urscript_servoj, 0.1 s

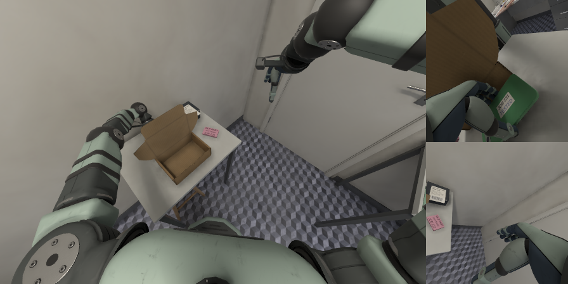R joints 152 21 50 98 57 -19 -16, 532 -131 406, 0 0 -100, 100 0 0, 81, tips 13 -10 103, 18 89 104, 3 90 105, -11 90 102. L joints 83 29 19 28 -46 -91 -109, 505 330 46, -2 -1 -100, 64 77 -2, 65, tips 12 0 105, 18 -78 105, 4 -79 105, -11 -77 102. Torso joints 764. Base. Head 6 56. Camera 126 8 685, 55 5 -83, 10 -100 0
servoj([2.6599, 0.3738, 0.8765, 1.7188, 0.9982, -0.3320, -0.2741]) # right
rq_move(0) # right
set_thumb([0.013, -0.010, 0.103]) # right
set_index([0.018, 0.089, 0.104]) # right
set_middle([0.003, 0.090, 0.105]) # right
set_ring([-0.011, 0.090, 0.102]) # right
servoj([1.4427, 0.5045, 0.3294, 0.4912, -0.8084, -1.5905, -1.9001]) # left
rq_move(49) # left
set_thumb([0.012, 0.000, 0.105]) # left
set_index([0.018, -0.078, 0.105]) # left
set_middle([0.004, -0.079, 0.105]) # left
set_ring([-0.011, -0.077, 0.102]) # left
set_torso([0.764])
set_base([0.000, 0.000, 0.0000])
set_head([0.0992, 0.9769])

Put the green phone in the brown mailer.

servoj([2.6581, 0.3733, 0.8759, 1.7172, 0.9975, -0.3315, -0.2747]) # right
servoj([1.4740, 0.5120, 0.3339, 0.5072, -0.8086, -1.6129, -1.8888]) # left
rq_move(95) # left
set_thumb([0.013, -0.018, 0.105]) # left
set_index([0.018, -0.066, 0.106]) # left
set_middle([0.003, -0.075, 0.105]) # left
set_ring([-0.010, -0.074, 0.102]) # left
